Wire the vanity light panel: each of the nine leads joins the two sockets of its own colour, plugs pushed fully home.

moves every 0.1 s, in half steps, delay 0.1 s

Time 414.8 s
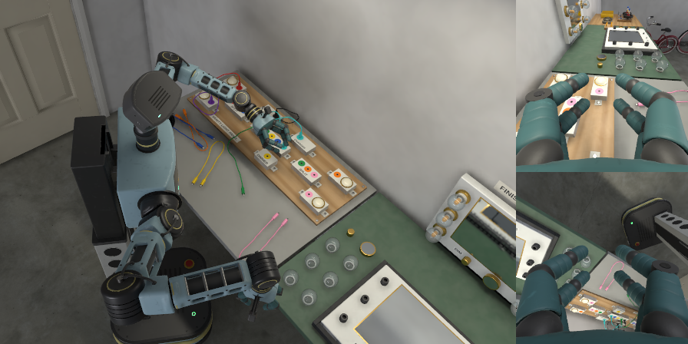C552 R522802378503599513403500524031t519476631i519524631m481524631r481476631e446756356 L544828536567526430428500431030t519523631i519477631m481476631r481523631e437801601

L430520475508546506500
L428522477510546506500
L426524479512546506500
L426530479514546506500
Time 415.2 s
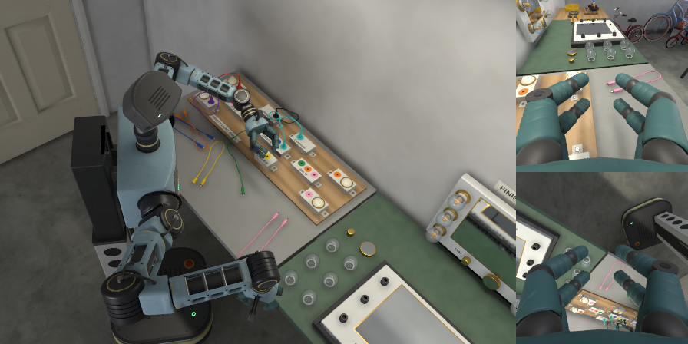C552 R522802378503599513403500524031t519476631i519524631m481524631r481476631e446756356 L530832531543532415411500455030t519523631i519477631m481476631r481523631e435802601

L424538479512546506500
L424556479508546504500
L428574481502542502500
L442592487494532500500
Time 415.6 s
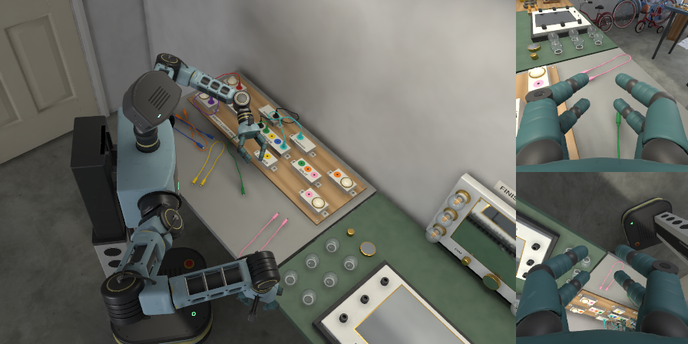C552 R522802378503599513403500524031t519476631i519524631m481524631r481476631e446756356 L519839527522537410403500476030t519523631i519477631m481476631r481523631e435803601

L460596492488518498500
L476588498484508498500
L488570500486502498500
L494548500490498498500
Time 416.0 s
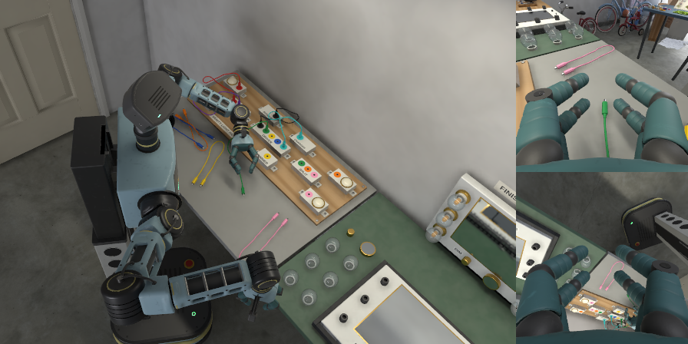C552 R522801378503599513403500524031t519476631i519524631m481524631r481476631e446756356 L512855526512529405401500487030t519523631i519477631m481476631r481523631e435812597

L498530500494498498500
L498516500
hold
hold
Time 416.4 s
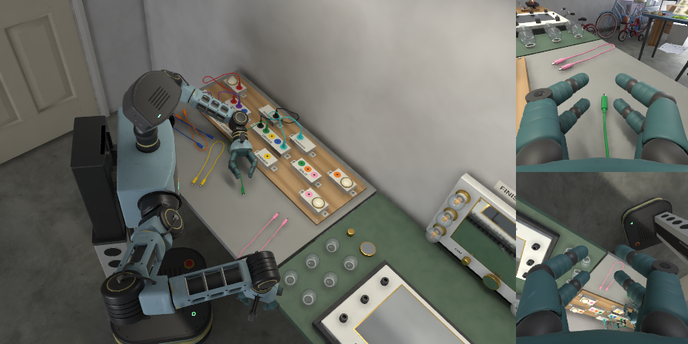C552 R522802378503599513403500524031t519476631i519524631m481524631r481476631e446756356 L512860526513525404401500486030t519523631i519477631m481476631r481523631e435817595

hold
L498506494t500497500i500503500m500503500r500496500
L498516484500502500500t500496499i500506498m500507498r500493498
L498528476t500486495i500522492m500522492r500478491
L498534470500504500500t500496499i500506499m500506499r500493498
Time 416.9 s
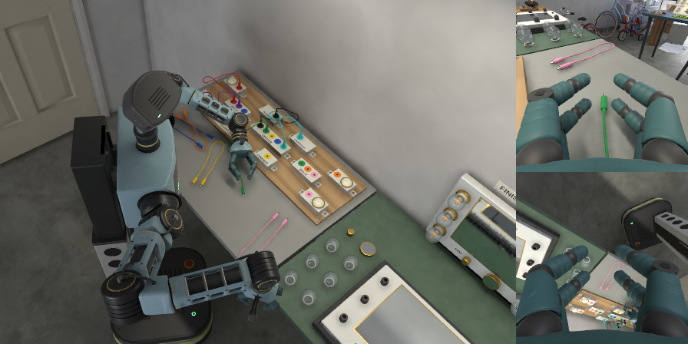C552 R522801378503599513403500524031t519476631i519524631m481524631r481476631e446756356 L512862524513526404401500487024t519520630i519480630m481480630r481519630e436818594

L498538470t500488496i500517493m500517493r500482493
L498538474t500505503i500491504m500491504r500510504
L498532484r500510504
L498522492t500508503
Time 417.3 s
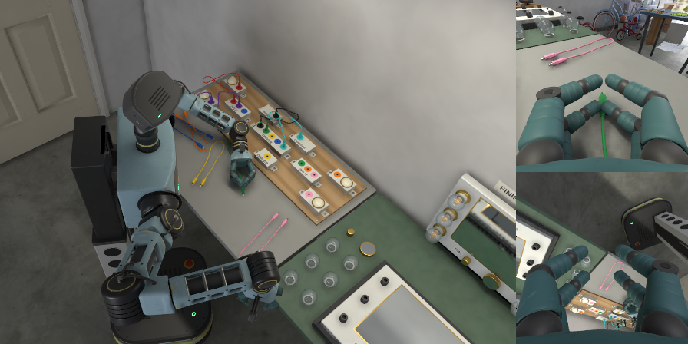C552 R522802378503599513403500524031t519476631i519524631m481524631r481476631e446756356 L512869519511525404401500488012t519516630i519487629m481487629r481513629e438824590

L498512498
hold
L498502500
hold
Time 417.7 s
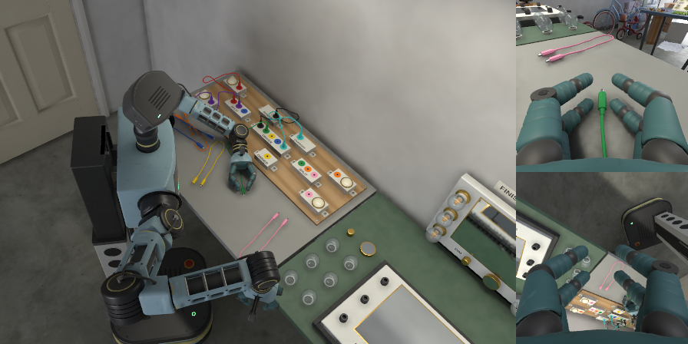C552 R522802378503599513403500524031t519476631i519524631m481524631r481476631e446756356 L512871519512526404401500488021t519519631i519481631m481481631r481518631e438825589

hold
Lm500508500r500492500
Lm500517494r500483494
Lm500518493r500483493
Lm500517492r500483492
Lm500517492r500483492
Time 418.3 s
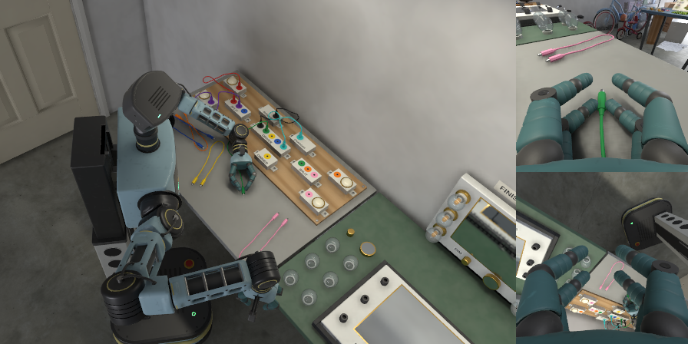C552 R522802378503599513403500524031t519476631i519524631m481524631r481476631e446756356 L512871519512526404401500488021t519519631i519481631m481488630r481511629e438825589

Lr500483492
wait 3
L498490502504502500500
L498476502506502502500
L500454506514504502500
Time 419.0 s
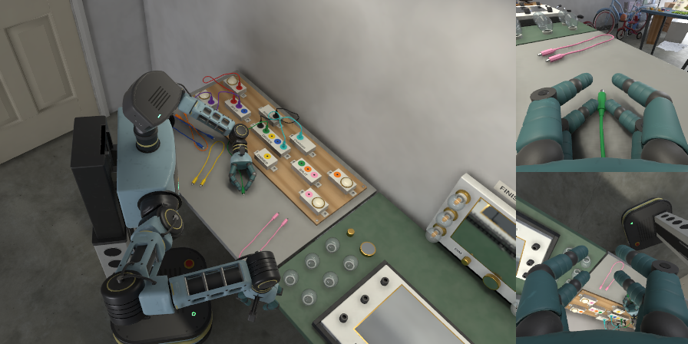C552 R522802378503599513403500524031t519476631i519524631m481524631r481476631e446756356 L512870519511527404401500489021t519519631i519481631m481489630r481511629e438824590

L502434510520506502500
L508412518528510502500e516434538
L518398524534512502500e526432534
L536396536538512502500
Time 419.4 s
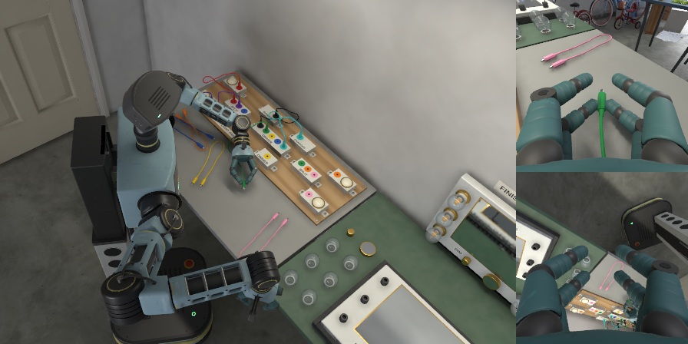C552 R522802378503599513403500524031t519476631i519524631m481524631r481476631e446756356 L513858521507539408400500493021t519519631i519481631m481489630r481511629e440814596

L550400543540512502500
L563410551540512502500
L569418557542510500500
L573424561542508500500
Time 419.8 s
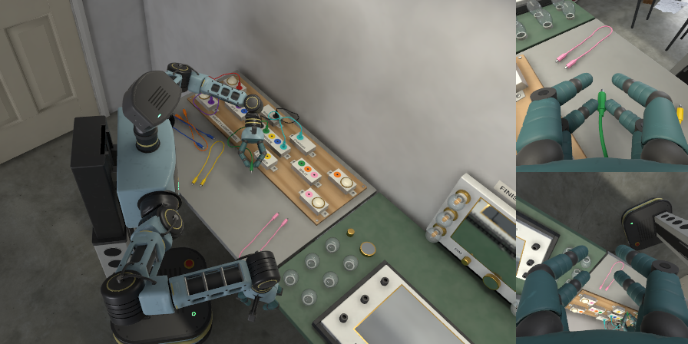C552 R522802378503599513403500524031t519476631i519524631m481524631r481476631e446756356 L520844528501557418400500499022t519519631i519481631m481489630r481511629e447810597

L573430563542506498500
L573438561540510498500
L571446559540516498500
L565458553538524496500
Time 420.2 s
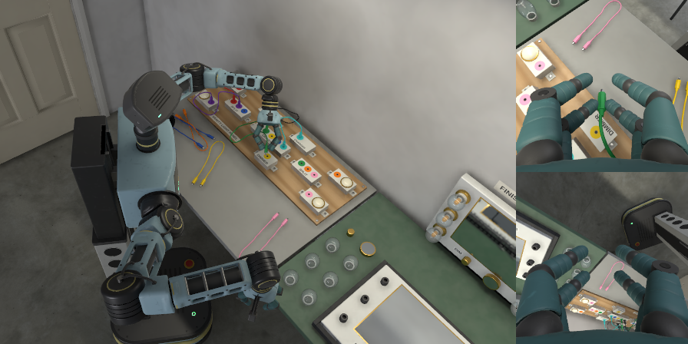C552 R522802378503599513403500524031t519476631i519524631m481524631r481476631e446756356 L533832539498576435400500504022t519519631i519481631m481489630r481511629e461806594

L559468547534528496500
L552480541530532494500
L548486537530534494500
L550490535530536492500e562448457
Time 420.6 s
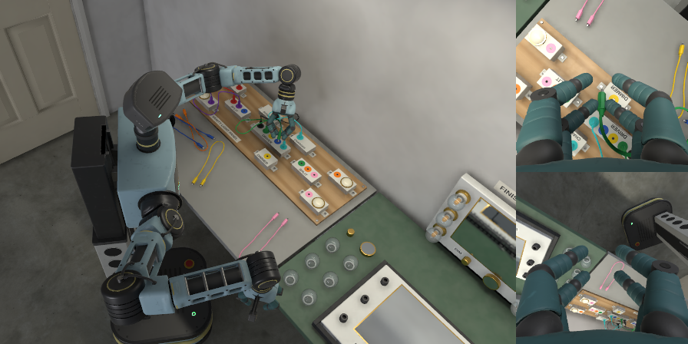C552 R522802378503599513403500524031t519476631i519524631m481524631r481476631e446756356 L544826548491587452402500519022t519519631i519481631m481489630r481511629e476800587

L558494535530534490500e557442455
L576498539534526486500
L590504539536516484500
L594512527540506482500
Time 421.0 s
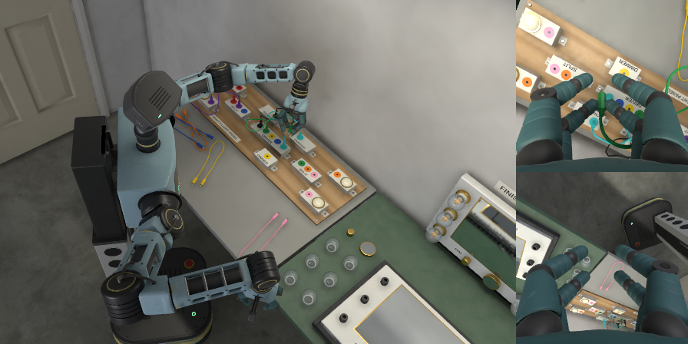C552 R522802378503599513403500524031t519476631i519524631m481524631r481476631e446756356 L556825556489596473408500538022t519519631i519481631m481489630r481511629e489789576

L586522507542502482500
L558532479542506480500
L527540454540514480500
L497552438536520480500
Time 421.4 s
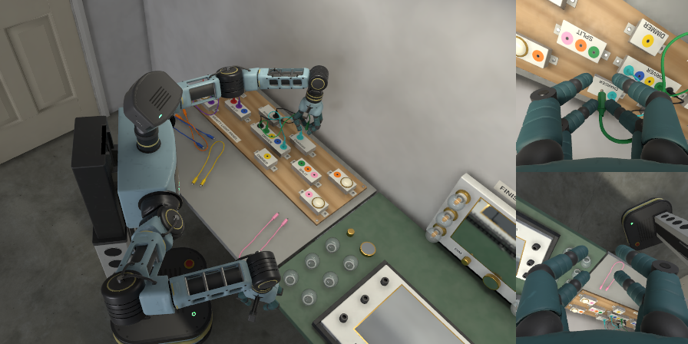C552 R522802378503599513403500524031t519476631i519524631m481524631r481476631e446756356 L569827558497600493408500540022t519519631i519481631m481489630r481511629e495786567

L481562432532524482500
L473576440528526484500e482538520
L477588452524528486500
L484586472516524488500
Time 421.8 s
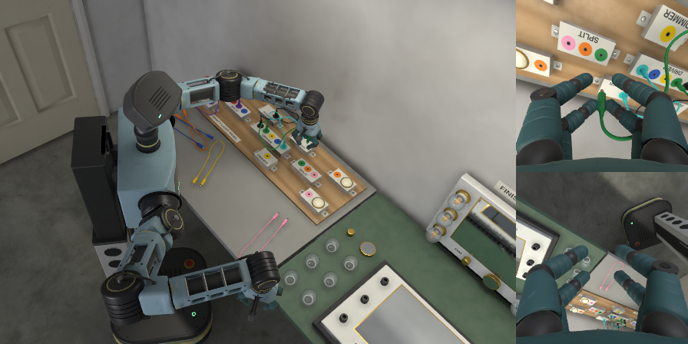C552 R522801378503599513403500524031t519476631i519524631m481524631r481476631e446756356 L568837547508599514414500551022t519519631i519481631m481489630r481511629e493792569

L490576486510518492500
L492554498506512494500
L494536500
L496516502502504498500
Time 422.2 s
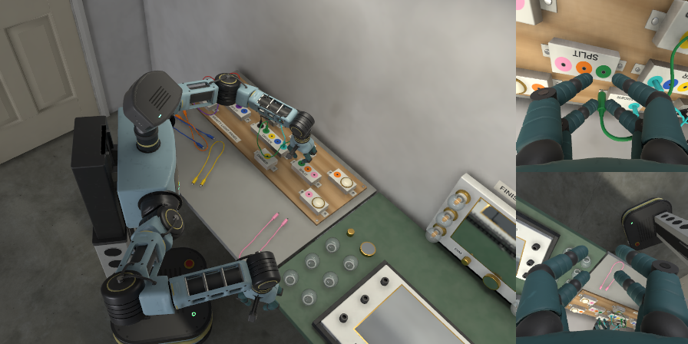C552 R522802378503599513403500524031t519476631i519524631m481524631r481476631e446756356 L567852544517596521421500562022t519519631i519481631m481489630r481511629e491798571

hold
hold
L498500502
hold
hold
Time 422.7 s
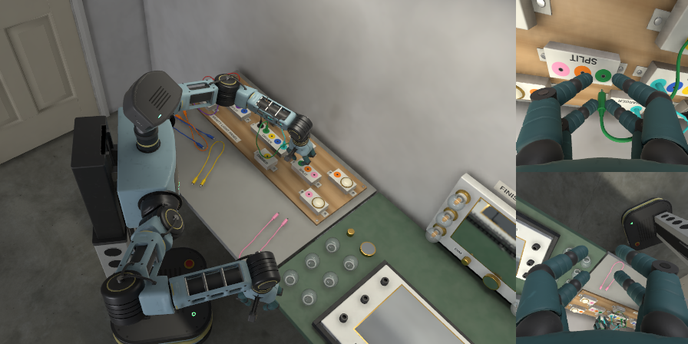C552 R522802378503599513403500524031t519476631i519524631m481524631r481476631e446756356 L566853544517596522422500563022t519519631i519481631m481489630r481511629e491798571

hold
L494508496
L492516492
L488524490
L490526492
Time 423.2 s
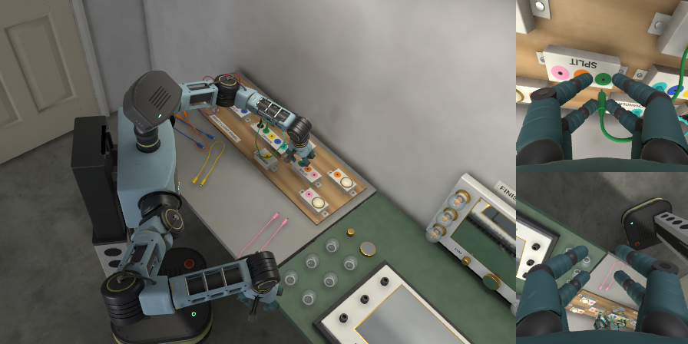C552 R522802378503599513403500524031t519476631i519524631m481524631r481476631e446756356 L566855543517596522422500563022t519519631i519481631m481489630r481511629e491799571

L492524498
L496520502
L500514506
L502508506
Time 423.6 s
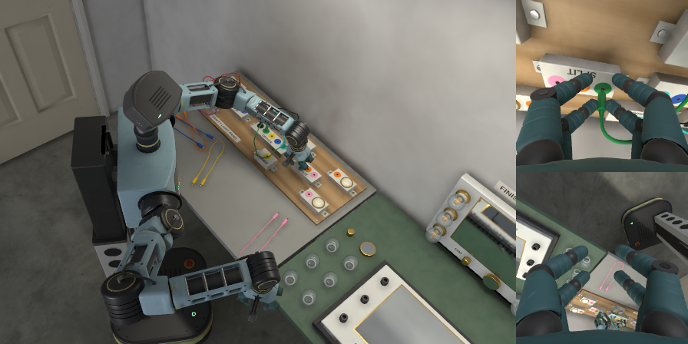C552 R522802378503599513403500524031t519476631i519524631m481524631r481476631e446756356 L565859542517596522422500563022t519519631i519481631m481489630r481511629e490801571

L502506506
L500504506
L498504504
L498506504
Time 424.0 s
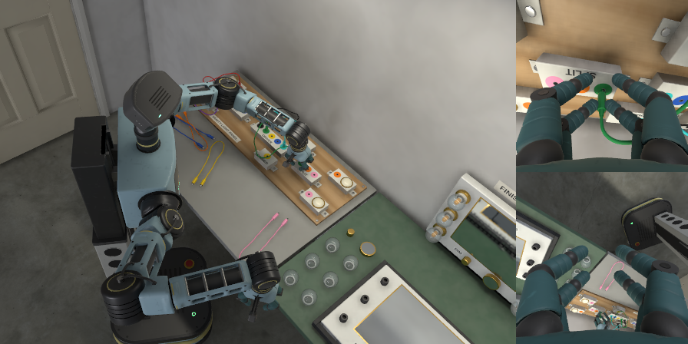C552 R522802378503599513403500524031t519476631i519524631m481524631r481476631e446756356 L566861543517596522422500563022t519519631i519481631m481489630r481511629e490802571

L498510502
L498512502
L498512502
hold
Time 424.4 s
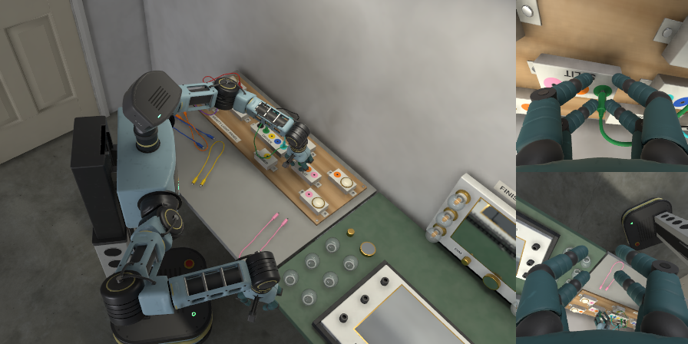C552 R522802378503599513403500524031t519476631i519524631m481524631r481476631e446756356 L566862543518596522422500563022t519519631i519481631m481489630r481511629e490802570

hold
hold
L498502500t500502500i500497500m500488501r500513502
L498498498m500486501r500515502
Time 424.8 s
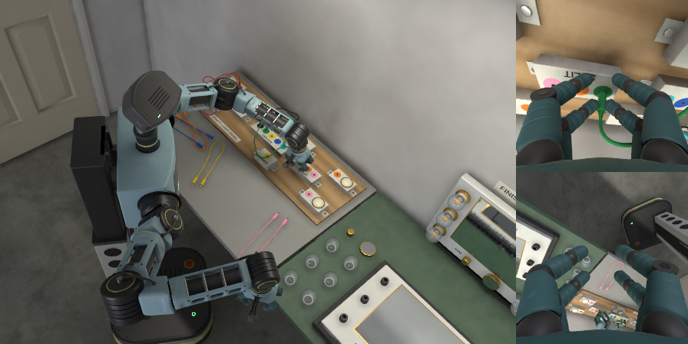C552 R522802378503599513403500524031t519476631i519524631m481524631r481476631e446756356 L566862543518596522422500563022t519519631i519481631m481488630r481511629e490802570

L498496498500500500500i500498500m500485502r500516503
Lm500493501r500507501
L498490502m500500501r500500501
L498484504m500503500r500497500
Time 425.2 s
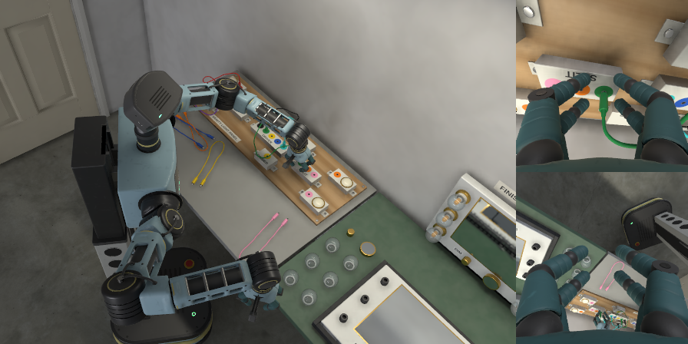C552 R522802378503599513403500524031t519476631i519524631m481524631r481476631e446756356 L566861543518596522422500563026t519521631i519479631m481476631r481524631e490802570

L500480506498500500500m500503500
L500482506
L500488506
hold
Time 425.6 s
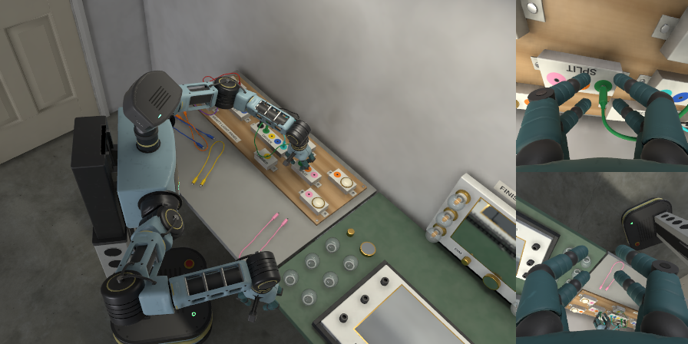C552 R522802378503599513403500524031t519476631i519524631m481524631r481476631e446756356 L566859543518596521422500563026t519521631i519479631m481478631r481522631e490801571

L498496502
hold
hold
Lm500508500r500492500
Lm500518494r500482494
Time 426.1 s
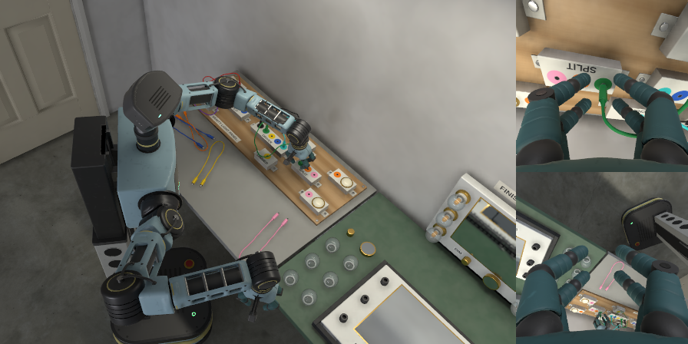C552 R522802378503599513403500524031t519476631i519524631m481524631r481476631e446756356 L566858544518596521422500563026t519521631i519479631m481478631r481522631e490801571

Lm500518494r500482494
Lm500517493r500483493
Lm500515493r500484492
Lm500516491r500484491
Lr500484491
hold
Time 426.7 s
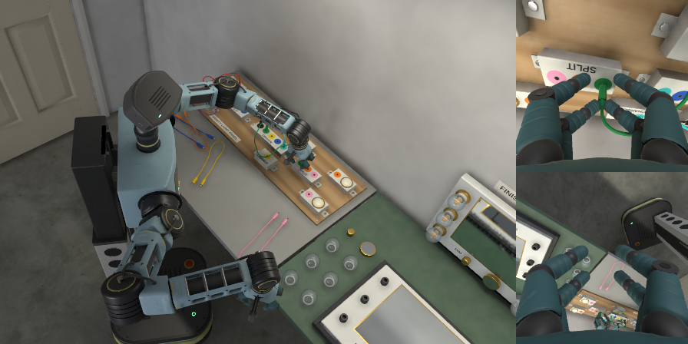C552 R522802378503599513403500524031t519476631i519524631m481524631r481476631e446756356 L566858544517596521422500563026t519521631i519479631m481492628r481509628e490801571

hold
L498500502
L496502504
L496510504
L496516504
L498524502
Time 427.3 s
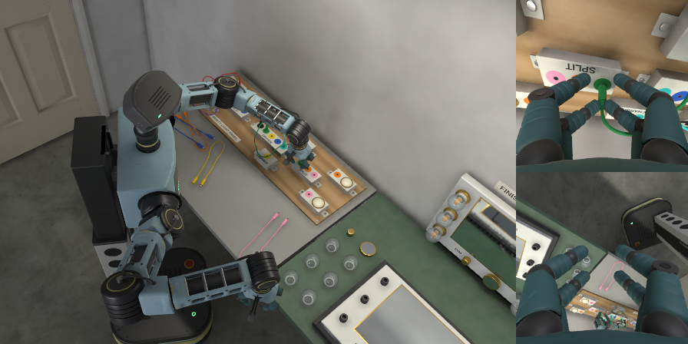C552 R522802378503599513403500524031t519476631i519524631m481524631r481476631e446756356 L566859544518596522422500563026t519521631i519479631m481492627r481509628e490801571

L500528502
L500530504
L500528504
L496528504
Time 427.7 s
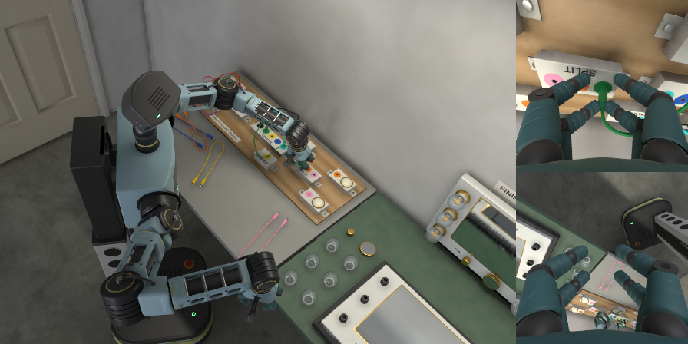C552 R522802378503599513403500524031t519476631i519524631m481524631r481476631e446756356 L566861544519596522422501563026t519521631i519479631m481492627r481509627e490802571

L496528502
L498528502
hold
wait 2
L498514500
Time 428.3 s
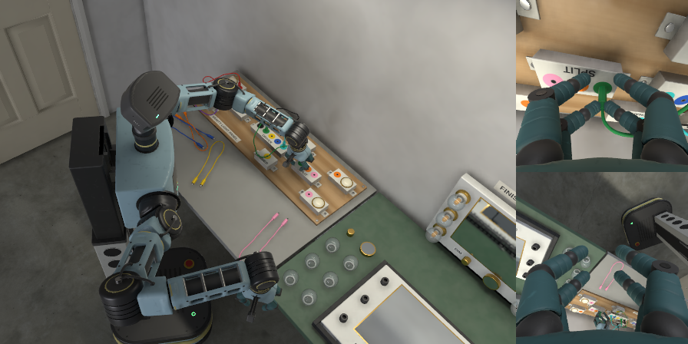C552 R522802378503599513403500524031t519476631i519524631m481524631r481476631e446756356 L566861544519595523422501562026t519521631i519479631m481492626r481509626e490802570

L498500500
L498490498
L496484498
L496486498
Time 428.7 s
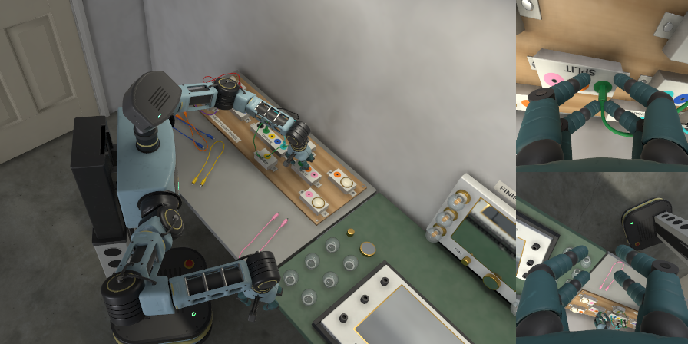C552 R522802378503599513403500524031t519476631i519524631m481524631r481476631e446756356 L566860544518596522422500562026t519521631i519479631m481492627r481509627e490802570

hold
hold
hold
Lm500516491
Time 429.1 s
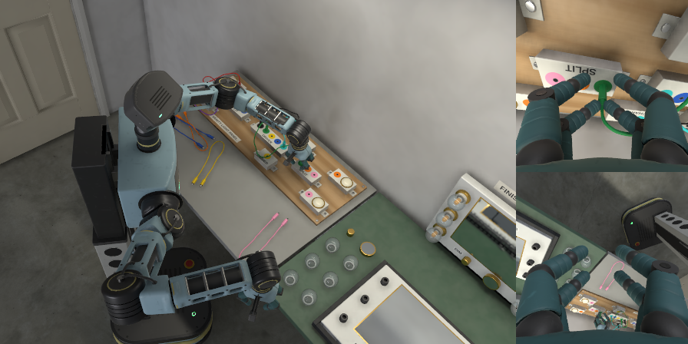C552 R522801378503599513403500524031t519476631i519524631m481524631r481476631e445756356 L566859544517596521422500563026t519521631i519479631m481492628r481509628e490802571

hold
hold
L496490500
L496488500
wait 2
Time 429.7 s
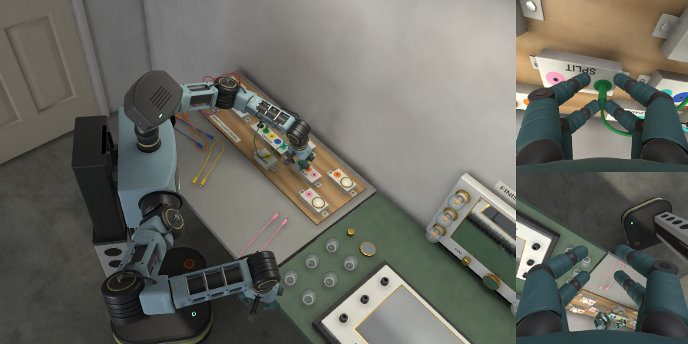C552 R522801378503599513403500524031t519476631i519524631m481524631r481476631e445756356 L566859544517596521422500563026t519521631i519479631m481492628r481509628e490801571

hold
hold
L498490500
L498484498
L498478498
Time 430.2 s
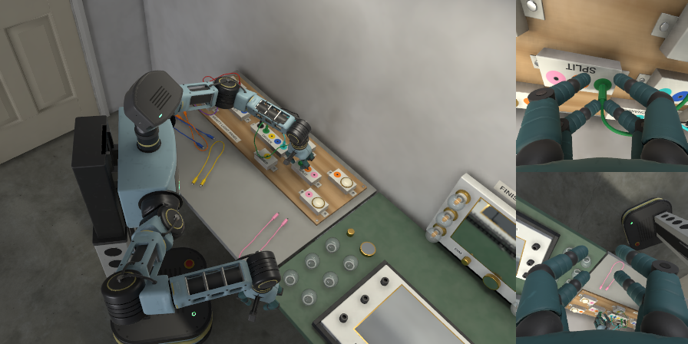C552 R522802378503599513403500524031t519476631i519524631m481524631r481476631e445756356 L566858544517596521422500563026t519521631i519479631m481492628r481509628e490801571

L496478500
L498480502
L498480502
L498484502
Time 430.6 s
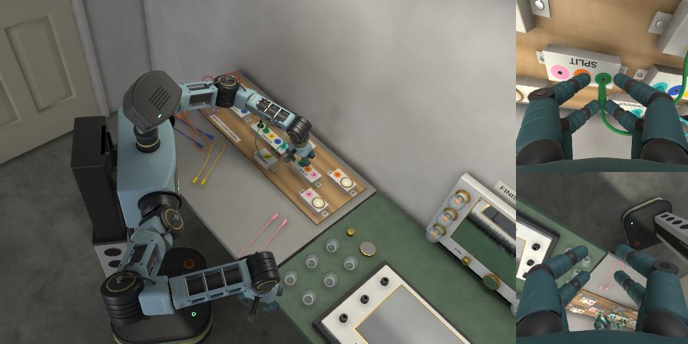C552 R522802378503599513403500524031t519476631i519524631m481524631r481476631e446756356 L566854544518596521422500563026t519521631i519479631m481492628r481509628e490800571

L496488500
L496492500
hold
L498498502
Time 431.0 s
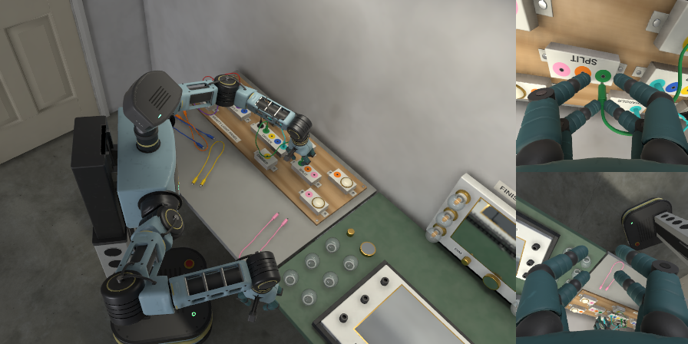C552 R522802378503599513403500524031t519476631i519524631m481524631r481476631e446756356 L566852543518596521422500563026t519521631i519479631m481492628r481509628e491799571

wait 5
L496500502
hold
hold
hold
L496504500
L496508498
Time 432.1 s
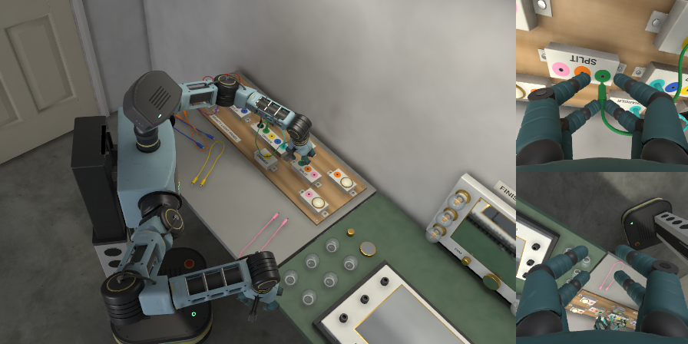C552 R522802378503599513403500524031t519476631i519524631m481524631r481476631e446756356 L566853544518596521422500563026t519521631i519479631m481492628r481509628e490799572

L494512498
L494512498
L496514500
L498512502
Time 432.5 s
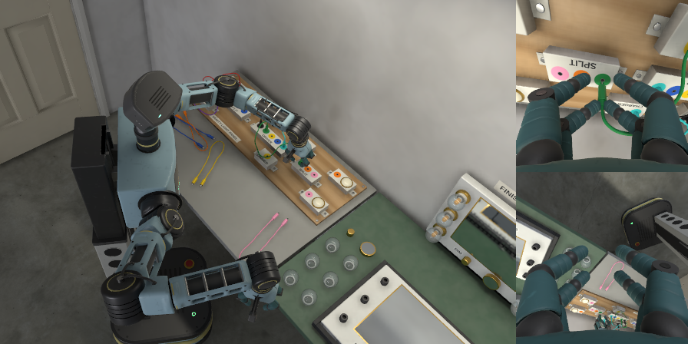C552 R522802378503599513403500524031t519476631i519524631m481524631r481476631e446756356 L565855543518596521422500563026t519521631i519479631m481492628r481509628e490800571

L500510504
L502508506
L502506506
L502506506
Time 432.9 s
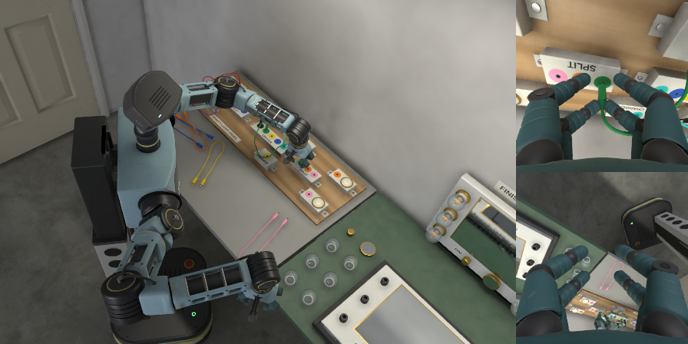C552 R522802378503599513403500524031t519476631i519524631m481524631r481476631e446756356 L566857544517596521422500563026t519521631i519479631m481492628r481509628e490801571

L500506502
L498508500
L496512500
L496514502
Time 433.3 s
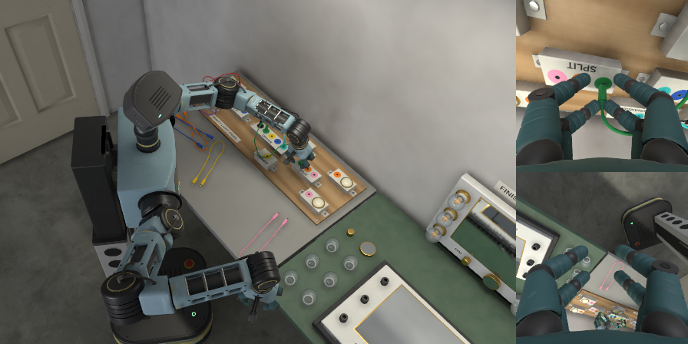C552 R522802378503599513403500524031t519476631i519524631m481524631r481476631e446756356 L566858544518596521422500563026t519521631i519479631m481492627r481509628e490801571

L498514502
hold
hold
hold
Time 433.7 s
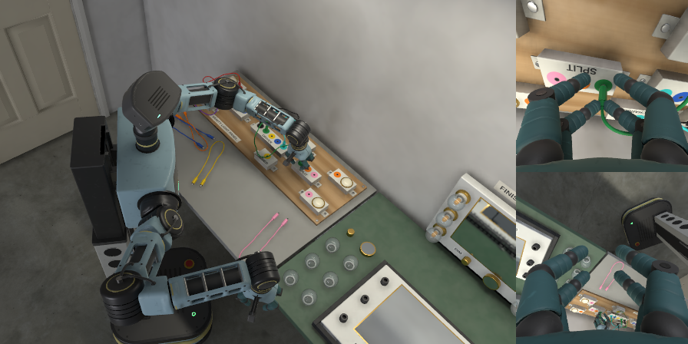C552 R522802378503599513403500524031t519476631i519524631m481524631r481476631e446756356 L566859543518596522422500563026t519521631i519479631m481492627r481509628e490802571

L496508504
L496510506
L496516506
L498520504
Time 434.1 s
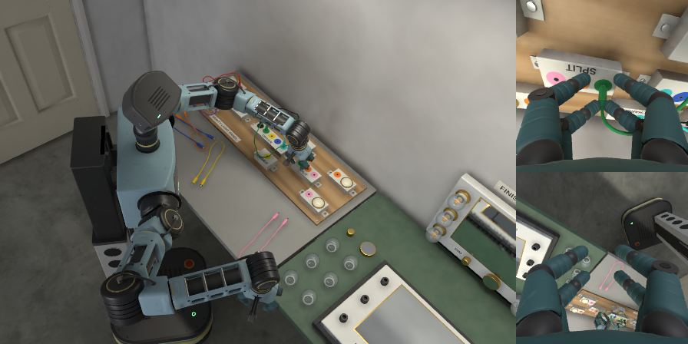C552 R522802378503599513403500524031t519476631i519524631m481524631r481476631e446756356 L566859544518596522422501563026t519521631i519479631m481492627r481509627e490802571

L498524504
L498526504
L498524502
L498526502
